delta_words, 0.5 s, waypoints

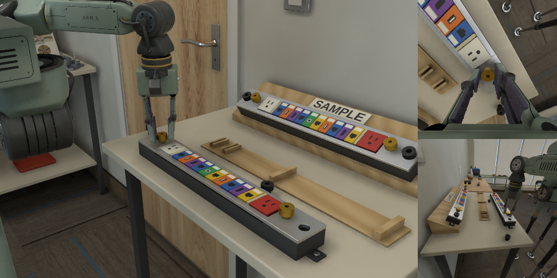R -113 371 895, 0 100 0, -100 0 -3, 27. Base. Camera 438, -1 40 92, 100 2 0

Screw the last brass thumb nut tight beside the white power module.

R right 0 ccw 1 close 15 B500500500
